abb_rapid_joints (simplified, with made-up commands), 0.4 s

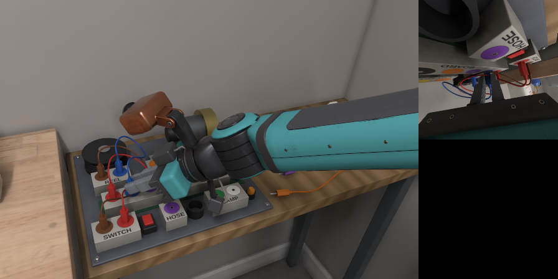R joints -35 -7 129 80 27 -98, 508 442 48, 31 78 -55, -93 38 1, 13. Camera 52 408 461, 80 -18 -57, -18 -98 5
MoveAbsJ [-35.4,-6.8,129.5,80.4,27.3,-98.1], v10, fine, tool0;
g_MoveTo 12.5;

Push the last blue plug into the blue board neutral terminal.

MoveAbsJ [-35.3,-8.1,128.0,76.8,27.8,-93.7], v60, fine, tool0;
g_MoveTo 0.4;
